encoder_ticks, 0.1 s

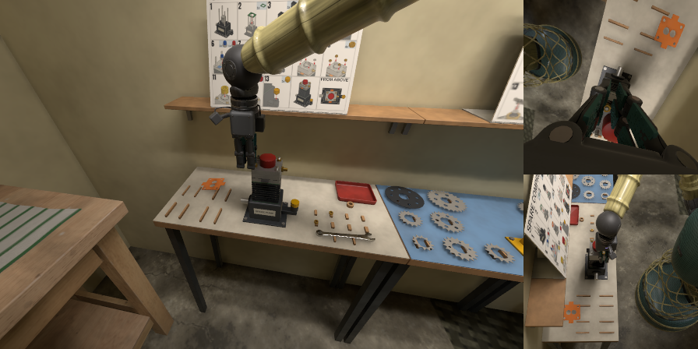R joints 151 12 47 105 -32 -64 152, 618 54 223, 1 1 -100, 99 -12 1, 12. Torso joints 443. Camera 139 2 509, 82 2 -57, 2 -100 0
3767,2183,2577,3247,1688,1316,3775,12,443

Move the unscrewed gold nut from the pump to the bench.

3723,2231,2648,3261,1618,1277,3548,0,443
